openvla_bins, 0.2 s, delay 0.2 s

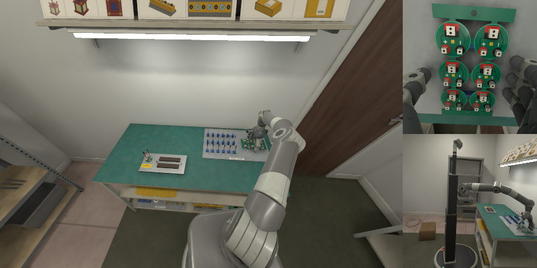R 439 74 1122, 0 70 72, 7 -71 70, 123, tips 0 -76 177, 30 71 178, 0 71 178, -30 71 178. Base. Head -7 46. Camera 896, 0 -70 -72

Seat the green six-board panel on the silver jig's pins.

128 128 128 128 128 128 190 128 127 127 128 127 128 128 127 128 128 127 128 128 128 128 128 128
